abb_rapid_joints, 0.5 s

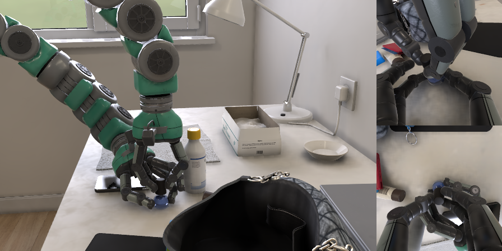R joints -17 15 28 15 -41 22 -157, 660 -387 53, 1 0 -100, -85 52 -1, 9, tips 0 -17 145, 12 11 146, -12 9 147. L joints -63 26 27 13 74 19 -51, 650 -388 18, 8 -92 -38, -98 1 -21, 36, tips 0 14 143, 12 -51 147, -12 -27 147. Camera 407 -1041 390, 41 86 -30, 90 -44 -2
T_ROB_R: MoveAbsJ [-17.3,14.6,27.9,15.4,-40.9,21.7,-157.1], vmax, fine, tool0;
T_ROB_R: g_MoveTo 9.5;
T_ROB_R: Set_thumb [0.0,-16.6,144.9];
T_ROB_R: Set_index [11.5,10.7,145.8];
T_ROB_R: Set_middle [-11.5,9.2,146.7];
T_ROB_L: MoveAbsJ [-62.8,25.5,27.1,12.9,73.9,19.2,-51.0], vmax, fine, tool0;
T_ROB_L: g_MoveTo 36.1;
T_ROB_L: Set_thumb [0.0,14.1,143.3];
T_ROB_L: Set_index [11.5,-51.0,146.6];
T_ROB_L: Set_middle [-11.5,-27.2,147.3];

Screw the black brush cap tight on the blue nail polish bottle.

T_ROB_R: MoveAbsJ [-18.1,14.6,28.4,15.2,-41.6,21.8,-155.0], vmax, fine, tool0;
T_ROB_R: g_MoveTo 0.0;
T_ROB_R: Set_thumb [0.0,-1.7,138.9];
T_ROB_R: Set_index [11.5,0.1,141.8];
T_ROB_R: Set_middle [-11.5,-3.4,141.5];
T_ROB_L: MoveAbsJ [-62.7,25.5,27.1,13.0,73.8,19.2,-51.0], vmax, fine, tool0;
T_ROB_L: g_MoveTo 21.3;
T_ROB_L: Set_thumb [0.0,-1.1,136.7];
T_ROB_L: Set_index [11.5,-51.1,146.5];
T_ROB_L: Set_middle [-11.5,-3.7,139.6];
